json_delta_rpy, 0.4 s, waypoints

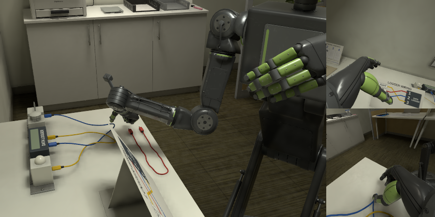R 188 -572 57, -8 -61 -79, -95 28 -12, 31, tips 15 15 125, 15 79 125, 7 44 74, -10 40 66, -22 39 59. L 528 73 493, 4 -76 -64, -98 9 -16, 96, tips 15 12 123, 21 -106 124, 4 -106 125, -13 -107 122, -28 -104 102. Base. Camera 1120 249 719, -75 -49 -45, -56 83 2

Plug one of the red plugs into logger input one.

{"right": {"position": {"x": 1.8, "y": 40.3, "z": -10.0}, "rotation": {"roll": 8.2, "pitch": 2.8, "yaw": -15.8}, "grip": 0.33, "thumb": {"thumb_x": 0.3, "thumb_y": 0.1, "thumb_z": -0.1}, "index": {"index_x": 0.0, "index_y": -0.2, "index_z": 0.0}, "middle": {"middle_x": 0.0, "middle_y": -0.3, "middle_z": -0.8}, "ring": {"ring_x": -0.2, "ring_y": 0.2, "ring_z": -0.7}, "little": {"little_x": 0.5, "little_y": 0.0, "little_z": -0.3}}, "left": {"position": {"x": 0.1, "y": 0.3, "z": -0.2}, "rotation": {"roll": 0.0, "pitch": -0.1, "yaw": 0.0}}, "base": {"forward": 0.1, "left": 0.0, "turn_left": 0.0}}
